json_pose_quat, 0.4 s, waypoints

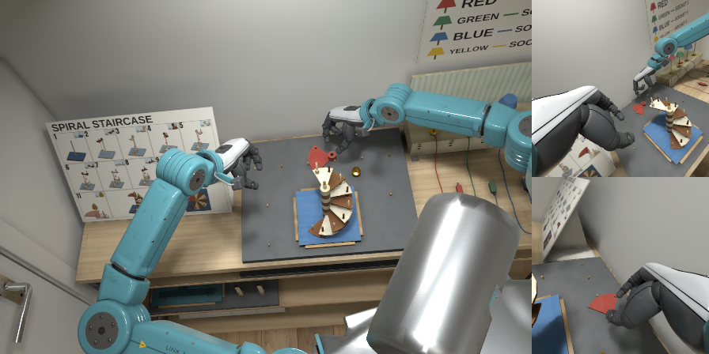R 632 1 905, -18 37 -91, 91 41 -1, 16, tips 15 25 124, 15 69 125, 6 43 74. L 502 208 1079, -14 -30 -94, -91 42 0, 16, tips 15 -25 124, 15 -69 125, 6 -44 74. Base. Camera -28 191 1953, 51 0 -86, -24 -96 -14
{"right": {"position": [0.632, 0.001, 0.905], "rotation": [0.178, -0.533, -0.820, -0.109], "gripper": 0.016, "thumb": [0.015, 0.025, 0.124], "index": [0.015, 0.069, 0.125], "middle": [0.006, 0.043, 0.074]}, "left": {"position": [0.502, 0.208, 1.079], "rotation": [0.144, 0.528, -0.832, 0.092], "gripper": 0.016, "thumb": [0.015, -0.025, 0.124], "index": [0.015, -0.069, 0.125], "middle": [0.006, -0.044, 0.074]}, "base": [0.000, 0.000, 0.000]}

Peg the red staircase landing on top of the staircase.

{"right": {"position": [0.645, 0.001, 0.875], "rotation": [0.181, -0.481, -0.852, -0.103], "thumb": [0.016, 0.025, 0.124], "middle": [0.006, 0.043, 0.073]}, "left": {"position": [0.502, 0.209, 1.079], "thumb": [0.015, -0.026, 0.125]}}
